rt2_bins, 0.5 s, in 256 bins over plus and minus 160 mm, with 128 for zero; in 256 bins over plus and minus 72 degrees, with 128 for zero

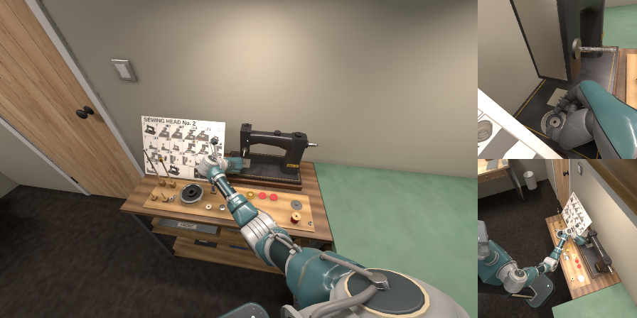R 693 -222 65, 67 -24 -70, -34 -94 -1, 11, tips 16 29 124, 16 66 126, 6 44 68, -10 41 60, -21 40 55. Base. Head -21 44. Camera 131 -31 653, 68 -25 -69, -35 -94 0

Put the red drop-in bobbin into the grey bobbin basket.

0 128 128 128 128 128 128 203 127 125 128 128 129 128 128 127 132 128 127 132 128 127 131 128 128 128 128 128
